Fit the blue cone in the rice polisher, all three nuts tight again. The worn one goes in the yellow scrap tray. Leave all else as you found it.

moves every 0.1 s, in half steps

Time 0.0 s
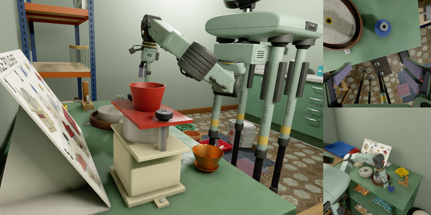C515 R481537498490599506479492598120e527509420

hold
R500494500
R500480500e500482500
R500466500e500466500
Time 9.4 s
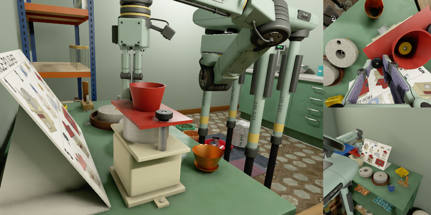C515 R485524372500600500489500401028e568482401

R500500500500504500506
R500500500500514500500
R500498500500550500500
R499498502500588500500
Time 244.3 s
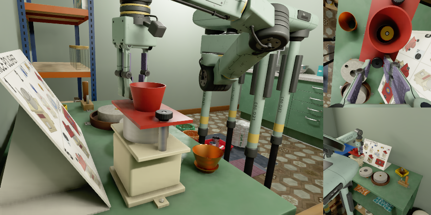C515 R485523373500600500435500424034e568485400

R500500500500386500500
R501502498500396500487
R501500498500438500500
R500500500500488500500
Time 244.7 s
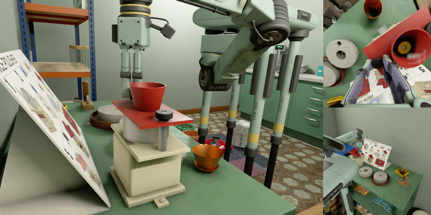C515 R485523372500600500487500401029e568481402

R500500500500546500500
R500500500500590500500
R500500500500612500500e496538479
R500500500500614500490
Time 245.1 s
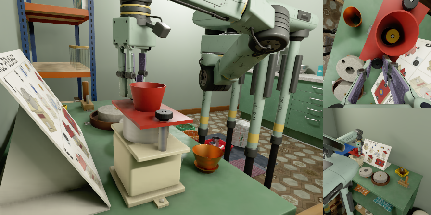C515 R485523372500600500431500427028e568486399

R500500500500614500500
R500500500502612501500
R500500500502612501500
R500500500500612500500
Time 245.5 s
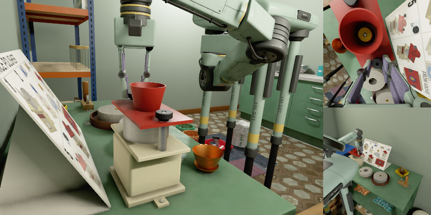C515 R485523372500600500400500499028e567492396

R499500502500614500500e496514494
R499500502500614500500e499506497
R499500502500612500500
R500500500500612500500e501494503
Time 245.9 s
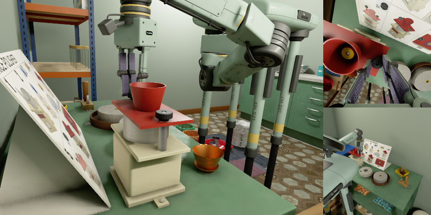C515 R485523372500600500431500572028e566495395

R500500500500612500500
R502500501500614500500e501504498
R502500501500612500500e502496501
R502500501500610500500
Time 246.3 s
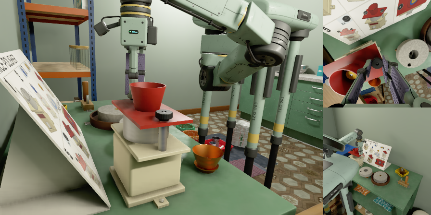C515 R485523372499600500506500600028e566494395

R502500501500614500500e499496502
R502500501500612500500e499496502
R502500501500614500500
R502500501500614500500e500496500
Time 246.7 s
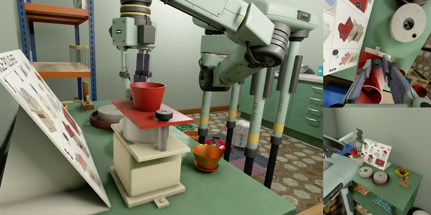C515 R484523372500600500576500564028e566495395

R502500501500612500500
R502500501498614499500e498500499
R502500501500614500500e501496503
R502500501500612500500
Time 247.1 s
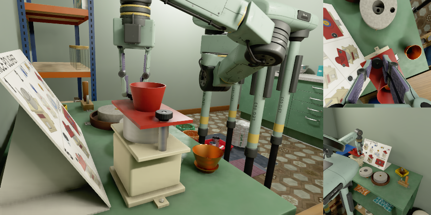C515 R485523373500600500599500488028e566494395

R501500498500614500500e500498500
R501500498500612500500e501494503
R501500498500610500500
R500500500500604500500
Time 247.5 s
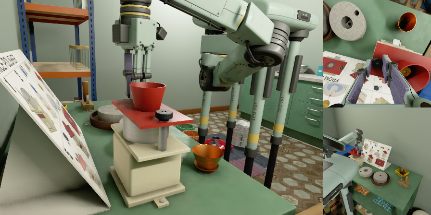C515 R485523373500600500560500420028e566495395

R500500500500568500500
R500500500500526500500
hold
hold
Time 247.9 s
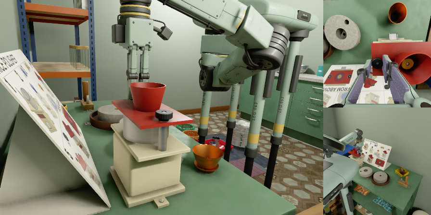C515 R485523373500600500542500409028e565497394

R500500500500496500510
R500500500500484500506
R500498500500448500500
R500498500500412500500
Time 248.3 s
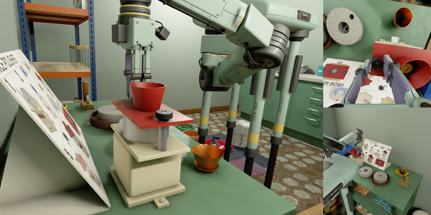C515 R485523372500600500564500423034e565496394

R500498500500392500500
R500500500500388500500
R500500500500388500500e508464517
R500500500500388500500
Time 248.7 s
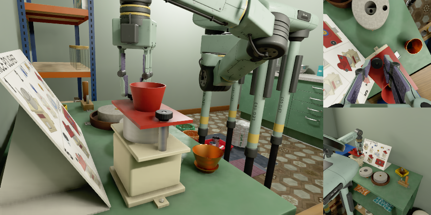C515 R485523372500600500600500492034e567490397

R499498502500386500500
R500500500500388500500
R500500500500386500500e502492505
R500500500500388500500
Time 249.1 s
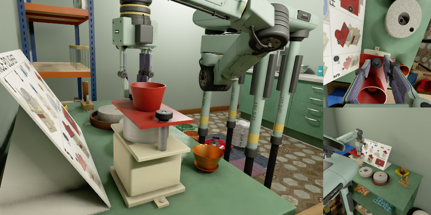C515 R485523373500600501574500568034e568485400

R500500500500388500500e502506496
R501498498498388499500e503502499
R500500500500388500500e500508496
R500500500500388500500e502500501
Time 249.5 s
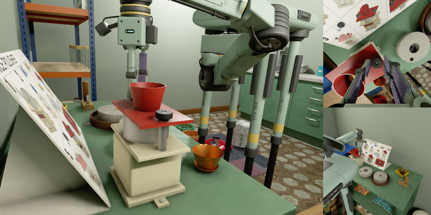C515 R485523373500600500502500600034e568485400

R500500500500386500500e500500500
R500500500500386500500e501496503
R500500500500388500500e501504498
R500500500500386500500e500500500
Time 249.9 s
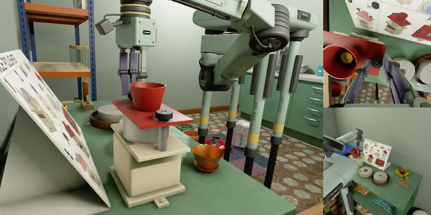C515 R485523373500600500428500569034e568485400

R500500500500386500500e499496502
R500500500500390500500e500500500
R500500500500388500500e500500500
R500500500500386500500e499504497
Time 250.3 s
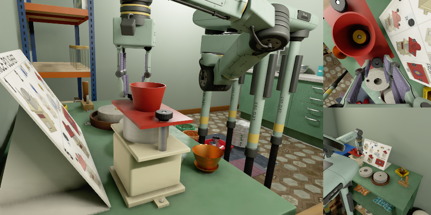C515 R485523373500600500400500496034e568485400

R500500500500386500500
R500500500500386500500e498500499
R500500500500388500500e498500499
R500500500500390500500e498508495
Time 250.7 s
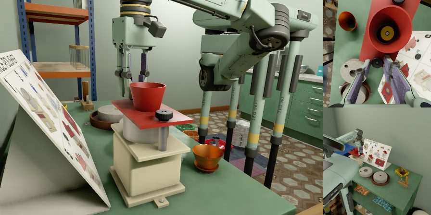C515 R485523372500600500434500425034e568485400

R500502500500388500500
R500502500500394500487e501488507
R501500498500438500500
R500500500500488500500
